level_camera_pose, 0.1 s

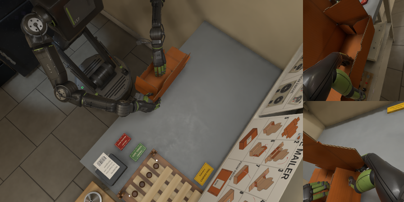R 40 1076 393, 32 49 81, 79 33 -51, 29, tips 16 37 120, 20 84 126, 3 78 124, -13 83 122, -27 84 110. L 59 1162 615, 0 100 3, -18 -3 98, 93, tips 16 6 124, 21 -103 125, 2 -101 125, -13 -103 122, -28 -102 103. Base. Camera 1982, 3 95 32, 100 -3 0
R510769348532549581579533449029t500500500i500500500m500500500r500500500l500500500 L515790404500600503482497598093t500500500i500500500m500500500r500500500l500500500 B500500500

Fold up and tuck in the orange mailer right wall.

R515774355536555575577528442041t499485504i501501500m501498502r500495500l500496500 L514794405498600509483491598092t499499500m504500502
